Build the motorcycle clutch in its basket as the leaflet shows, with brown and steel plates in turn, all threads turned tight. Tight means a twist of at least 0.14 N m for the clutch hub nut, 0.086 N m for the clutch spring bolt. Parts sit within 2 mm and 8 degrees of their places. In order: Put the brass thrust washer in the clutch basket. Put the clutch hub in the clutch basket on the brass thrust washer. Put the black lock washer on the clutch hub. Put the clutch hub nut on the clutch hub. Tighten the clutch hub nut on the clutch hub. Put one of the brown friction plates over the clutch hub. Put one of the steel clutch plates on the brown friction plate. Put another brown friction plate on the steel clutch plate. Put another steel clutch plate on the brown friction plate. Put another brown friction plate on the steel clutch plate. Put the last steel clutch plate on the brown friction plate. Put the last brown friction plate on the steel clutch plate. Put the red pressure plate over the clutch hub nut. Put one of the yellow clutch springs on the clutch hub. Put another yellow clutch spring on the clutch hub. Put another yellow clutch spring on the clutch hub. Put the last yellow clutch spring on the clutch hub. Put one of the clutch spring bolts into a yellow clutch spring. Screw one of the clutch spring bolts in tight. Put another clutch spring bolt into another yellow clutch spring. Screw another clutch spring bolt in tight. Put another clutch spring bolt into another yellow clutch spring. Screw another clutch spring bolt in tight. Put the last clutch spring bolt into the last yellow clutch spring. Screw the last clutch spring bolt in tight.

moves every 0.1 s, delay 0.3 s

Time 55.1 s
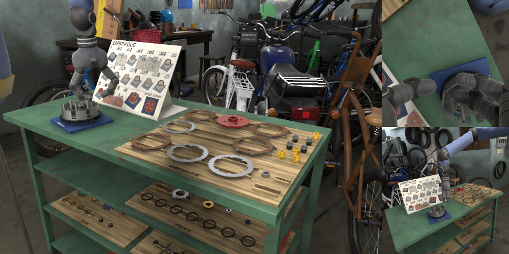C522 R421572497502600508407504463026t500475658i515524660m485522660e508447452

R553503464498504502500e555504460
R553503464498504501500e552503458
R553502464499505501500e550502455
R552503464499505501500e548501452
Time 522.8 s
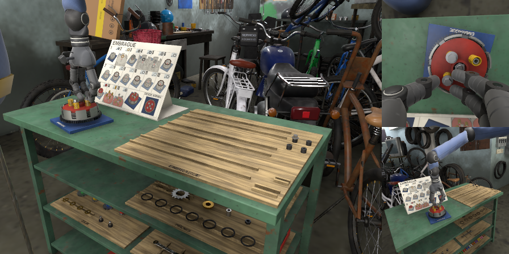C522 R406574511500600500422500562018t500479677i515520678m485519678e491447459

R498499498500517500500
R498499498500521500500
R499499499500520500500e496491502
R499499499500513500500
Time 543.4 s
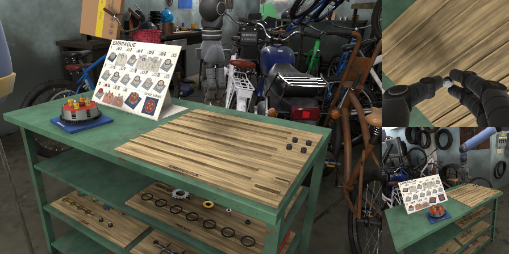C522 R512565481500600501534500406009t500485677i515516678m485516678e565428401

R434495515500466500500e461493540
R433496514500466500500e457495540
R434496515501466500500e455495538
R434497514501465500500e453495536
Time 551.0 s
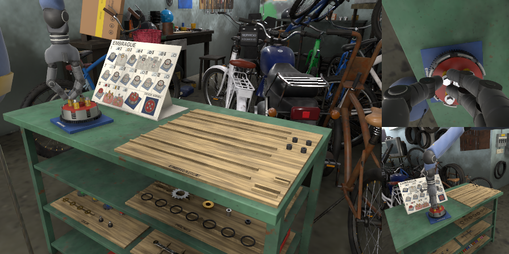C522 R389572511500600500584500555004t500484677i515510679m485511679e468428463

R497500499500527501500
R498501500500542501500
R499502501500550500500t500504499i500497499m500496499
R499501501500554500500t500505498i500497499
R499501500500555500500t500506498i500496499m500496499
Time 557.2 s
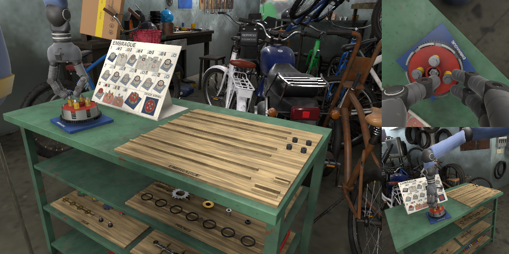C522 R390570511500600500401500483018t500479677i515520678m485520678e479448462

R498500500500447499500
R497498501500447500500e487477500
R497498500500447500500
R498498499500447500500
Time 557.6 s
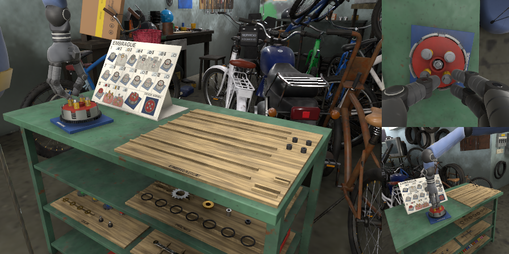C522 R390570512500600500441500419018t500479677i515520678m485520678e475438463

R497498499501446500500
R497499499501445500500e481477499
R497498499500445499500
R497498498500444499500
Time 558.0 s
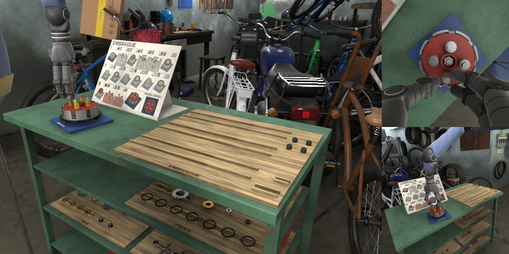C522 R389570512500600500514500401018t500479677i515520678m485520678e470428463

R498499497500444500500
R499499498500445500500e479477496
R499499498500444500500
R499499497500443500500
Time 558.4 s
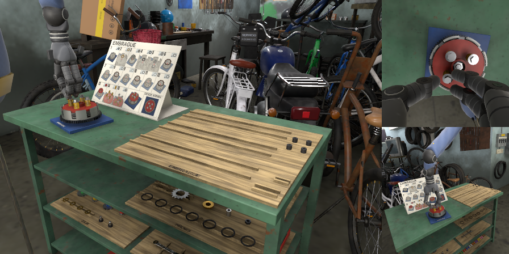C522 R388570512500600500582500442018t500479677i515520678m485520678e461418462

R499500497500442500500
R500501498500442500500
R500503498500445500500
R501503498500449500500
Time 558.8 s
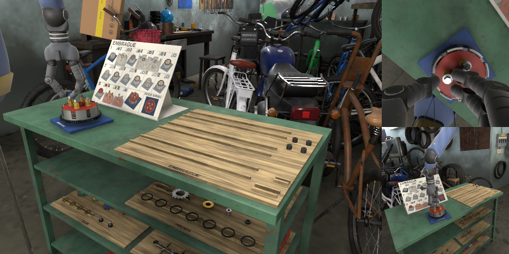C522 R388570511500600500598500520018t500479677i515520678m485520678e452408460

R501502498500459500500
R500500499501477500500
hold
hold
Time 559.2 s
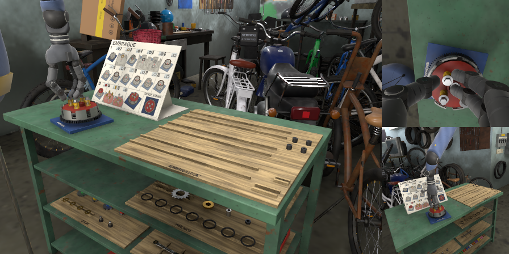C522 R389572510500600500556500583018t500479677i515520678m485520678e441401457

Rt500503500i500498500m500497500
Rt500506500i500495500m500495500
Rm500495500
Rt500506500i500495500m500495500
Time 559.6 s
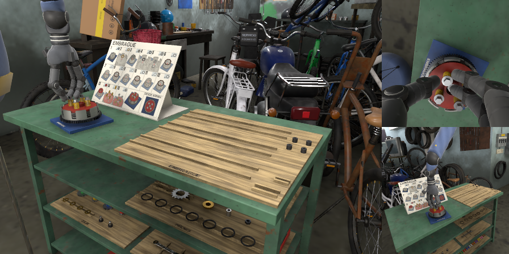C522 R389572510500600500545500589018t500479677i515520678m485520678e438399457

Rt500506500i500495500m500495500
Rt500501500i500495500m500500499
Rt500500499i500495500m500500499
Ri500495500
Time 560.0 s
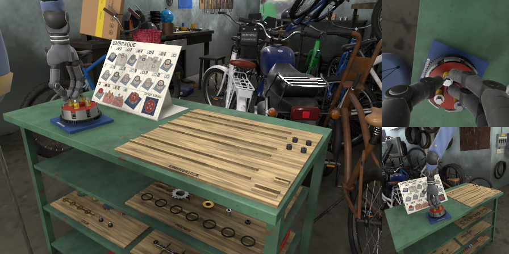C522 R389572510500600500545500589007t500486677i515514678m485515678e438399457

Rt500505498i500499499m500498499
Rt500508498i500498498m500496499
R499499499500501500500i500498498m500496499e505507503
R499499499500515500500e518514506
R499500500500532500500m500496499
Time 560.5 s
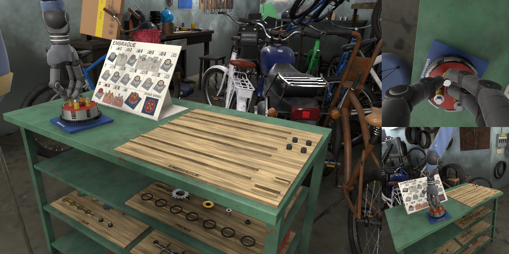C522 R389572510500600500545500589003t500486677i515510678m485514677e438399457

R500500500500546500500t500506498i500498500m500495499
R499500501500554500500t500507497
R499501501500557501500t500508496i500497499m500495498
R500501500500558501500m500494498
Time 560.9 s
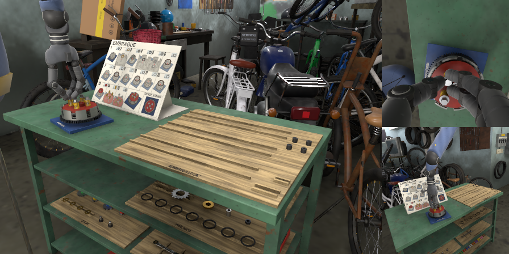C522 R388572510500600500570500572000t500489677i515508677m485513677e444403458

R500501500500558500500
R500501500499558500500e521528505
R500501500500557500500
R501501499500556500500
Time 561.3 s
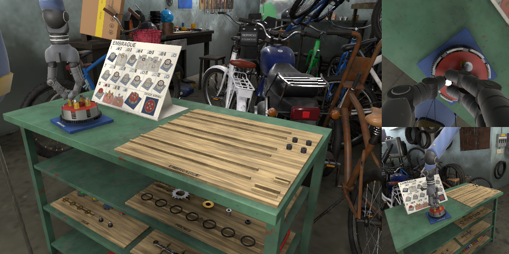C522 R388572511500600500600500498000t500489676i515508677m485512677e456412461

R501501499500556501500
R501501499500555501500e518529502
R501501498500555500500
R500501498500555500500
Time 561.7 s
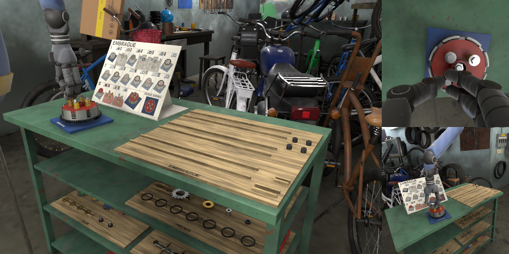C522 R389572512500600500567500426000t500488677i515508677m485511677e464423463

R500501498500555500500e512529501
R500501498500554500500
R500501497500553500500e510524500
R500502497500553500500
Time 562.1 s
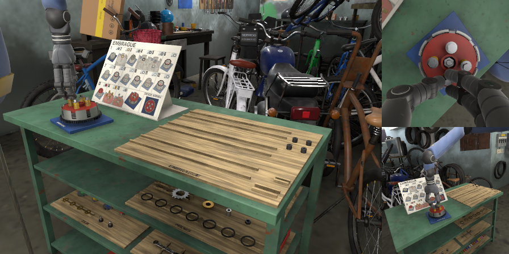C522 R390572512500600500494500400000t500488676i515508677m485511677e472434463

R500502497500553500500
R500501497500553500500e507525499
R499501497500552500500
R499502497500552500500
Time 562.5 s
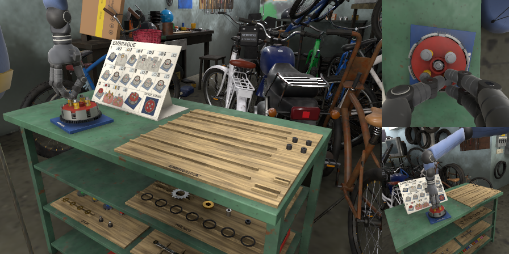C522 R390572512500600500426500433000t500488676i515508677m485511677e477443463

R498502497500552500500e503521498
R498502497500551500500
R498502497499550500500
R498502498499550500500e499519499
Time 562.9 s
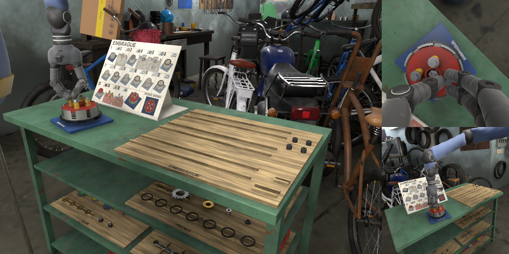C522 R391572511499600500400499502000t500489676i515508677m485511677e481453462

R498502498500550500500
R497502498500551500500
R498502498499551500500
R498502499499551500500e496516499
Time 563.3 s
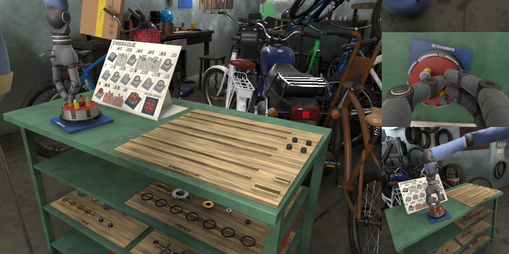C522 R390572510500600500427499568000t500489676i515508677m485511677e482460461

R497502499500550500500
R498502499500541500500
R499502499499522500500
hold
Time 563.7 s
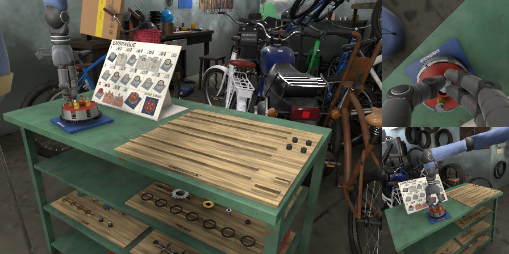C522 R389572510500600500491500600000t500489676i515508677m485511677e482466460

hold
Rt500507498m500497500
Rt500502499i500499500m500499500e499496501
Rt500499500i500501500m500501500
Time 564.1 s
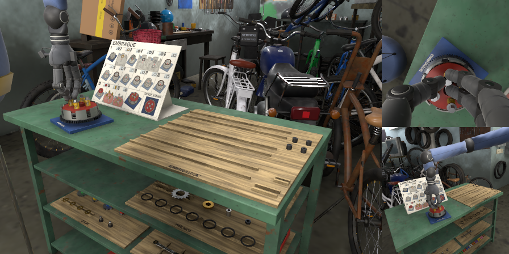C522 R389572510500600500520500598000t500489676i515508677m485511677e482470460

R500501499t500498500i500502500m500502500e499494501
R500501499500500500500t500497500i500504500m500504500
Rt500496499i500505500m500505500
Rt500492500i500511501m500509501
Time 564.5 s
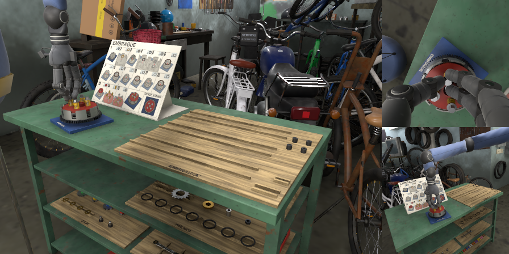C522 R389572510500600500520500598000t500488676i515508677m485512677e482468460

Ri500512502m500510502
Ri500512503m500504502
Ri500506502m500499501
Ri500500501
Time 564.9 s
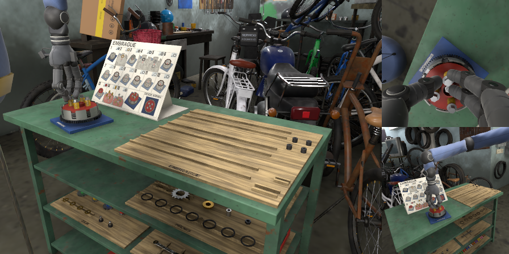C522 R389572510500600500520500598012t500482676i515514676m485518677e482467460

R498497499
R499494499500498500500i500497499
R500493499500483499500
R500495499500466499500
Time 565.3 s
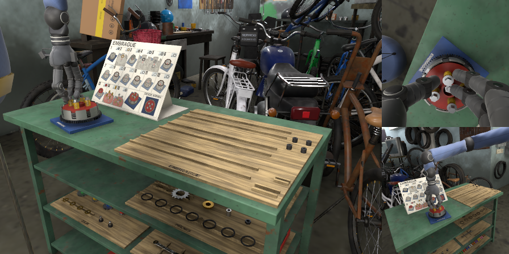C522 R389572510500600500520500598019t500479676i515522679m485519678e482467460

R500497499500455500500
R501498500500451500500e499486502
R501498501500450500500
R500498501500449499500
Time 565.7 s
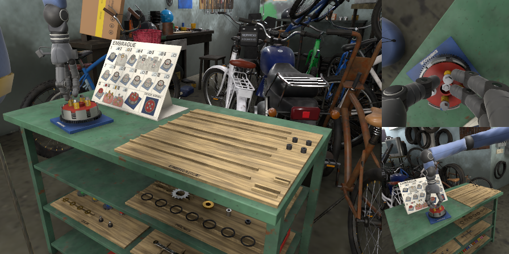C522 R389571510500600500487500599018t500479676i515519678m485519678e482464461

R500499500500449500500e497482502
R500499501500449500500
R500499501500450500500
R499499501500450499500
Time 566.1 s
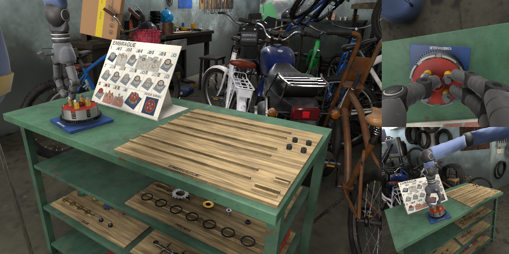C522 R390570510500600500424500565018t500479676i515519678m485519678e482458461

R499498501500449499500e493482503
R498498501500449500500
R498499501500448500500e492479502
R498498501500447500500
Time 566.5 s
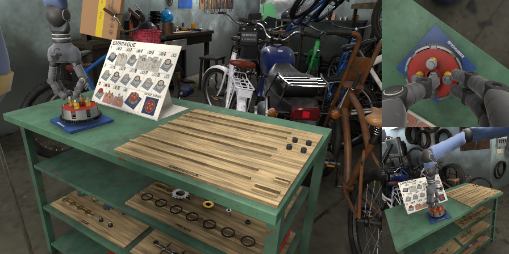C522 R390570511500600500400500497018t500479676i515519678m485519678e480450462

R498498501500447499500
R498500499500447499500
R497498500500447500500e488479500
R498498500500448500500
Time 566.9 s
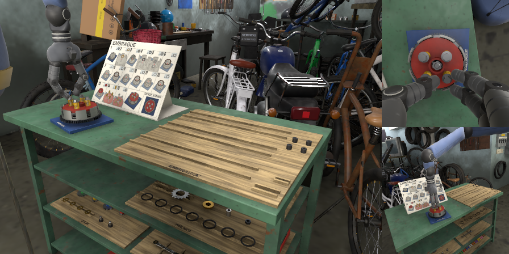C522 R390571512500600500437500423018t500479676i515519678m485519678e475439463

R498498500500447500500
R497497500500446500500e485476499
R496499498500445500500
R497499498500445500500
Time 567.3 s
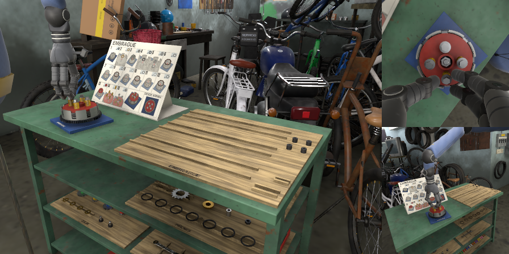C522 R390571512500600500498500400018t500479676i515519678m485519678e471432463

R497499498500445500500
R499498498500445500500e479477497
R498499498501445500500
R499500497501444500500
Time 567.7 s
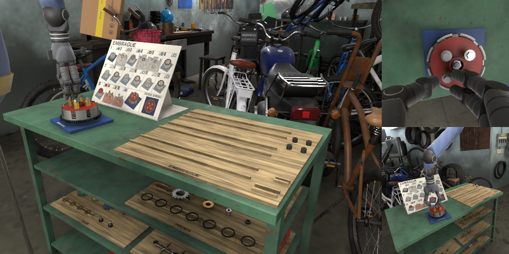C522 R389571512500600499571499429018t500479676i515519678m485519678e464421462

R499502497500444500500
R500502498500444500500e472483496
R500503498500444500500
R500502498500455500500
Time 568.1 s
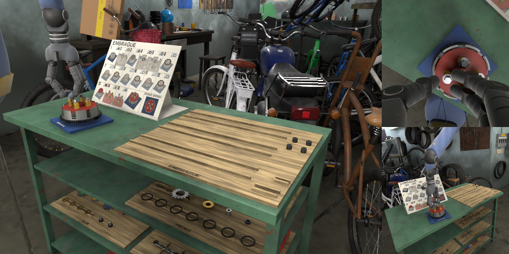C522 R388571511500600500600500502018t500479676i515519678m485519678e455411461

R500500498500477500500
hold
hold
hold
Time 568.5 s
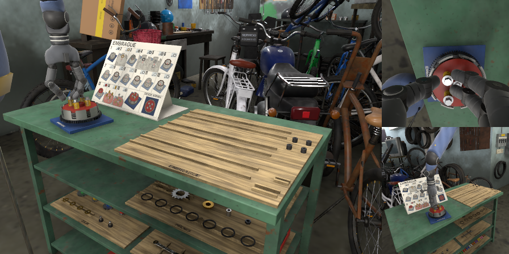C522 R388573510500600500575500566018t500479676i515519678m485519678e444404458

Rt500505500i500496500m500495500
hold
Rt500505500i500496500m500495500
Rt500505500i500496500m500495500
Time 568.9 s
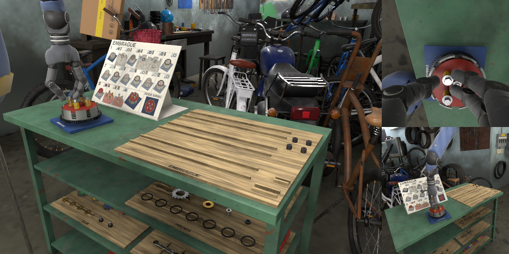C522 R389572510500600500574500567018t500479676i515519678m485519678e444403458

Rt500505500i500496500m500494500
Rt500505500i500495500m500494500
Rt500499500i500495500m500494499
Rt500499500i500494500
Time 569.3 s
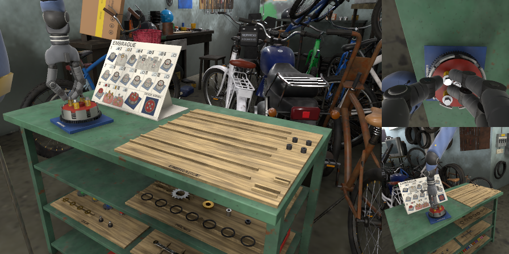C522 R389572510500600500574500567006t500486677i515515678m485513679e444403458

Ri500494499
Rt500505499i500497499
Rt500508497i500496497m500495498
Rt500510496i500494497m500493497
R498501499500510500500e509512504
R498501501500527500500m500495498
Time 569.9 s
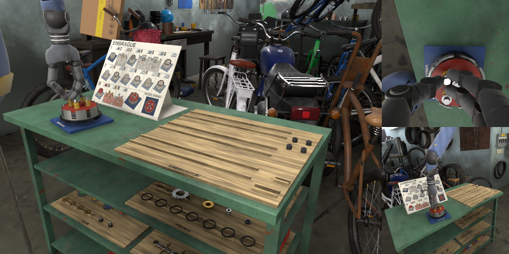C522 R389572510500600500574500567001t500487677i515511679m485509678e444403458

R498502501500543500500
R499502502500553501500
R499502502500557501500
R499502502500558501500
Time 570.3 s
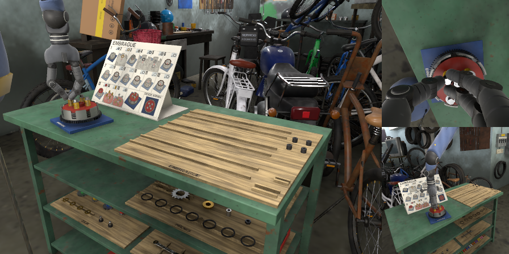C522 R389572511500600500589500546000t500488676i515510678m485508678e447405459

R499502501500556500500
R500502501500556500500
R500502501500556500500e519528503
R501502501501556500500
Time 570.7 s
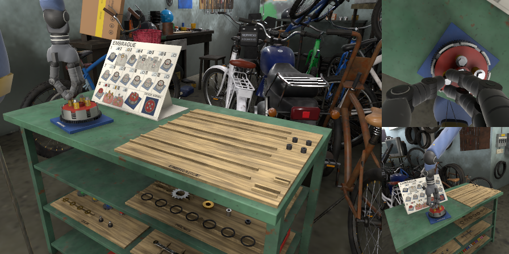C522 R388572511500600500595500468000t500488677i515510677m485508677e458416462

R501502500501556500500
R501502500500556500500
R502502500500555501500e514528501
R502502499500554500500
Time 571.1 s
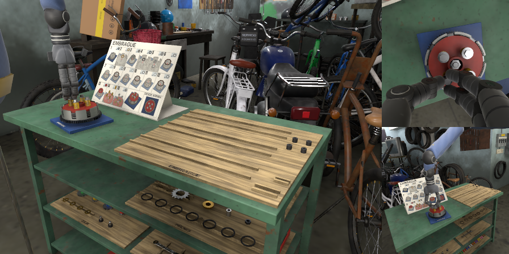C522 R389572512500600500543500410000t500488677i515510677m485508677e467426463

R501502498500554500500
R501502498500554500500
R501502498500553500500e510526500
R501503497500553500500
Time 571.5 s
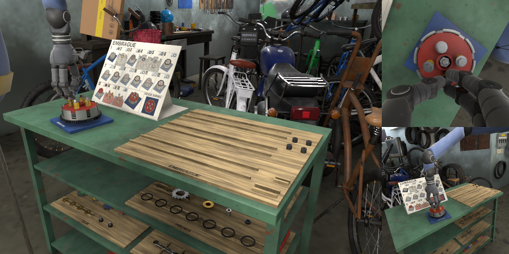C522 R390572512500600499467499406000t500488676i515509677m485508677e473437463

R501502497500553499500e505523499
R500503497500552499500
R500503497500552499500
R499503497500552500500e504523498
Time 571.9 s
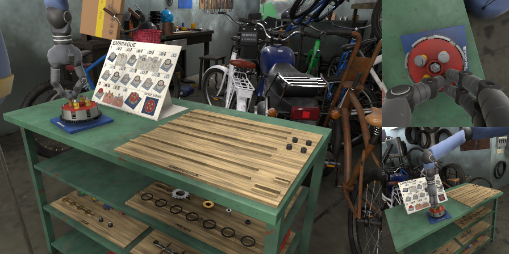C522 R390572512499600500411499455000t500488676i515509677m485508677e478447462

R499503497500551500500
R499503497500551500500
R498503497500551499500e499520498
R498503497499552499500
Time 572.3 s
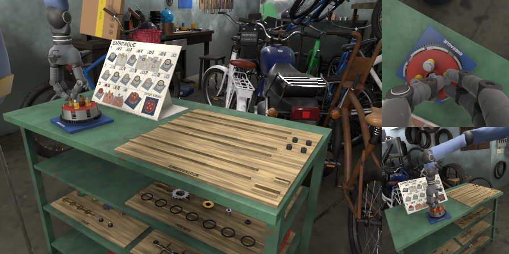C522 R390572511499600500404499528000t500488676i515509677m485508677e481455462

R498503497499552500500e499519498
R498503498500551500500
R498503498500551500500
R497503498500550500500e498516498
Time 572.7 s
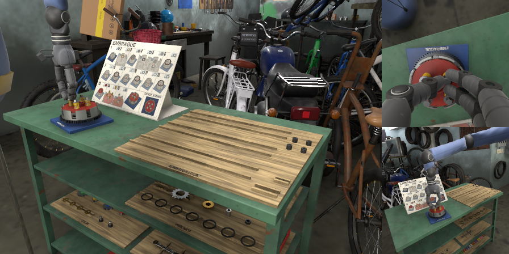C522 R390572511500600500448500585000t500488676i515509677m485508677e482462461

R498503498499533500500
R498503499499514500500
hold
R499503498
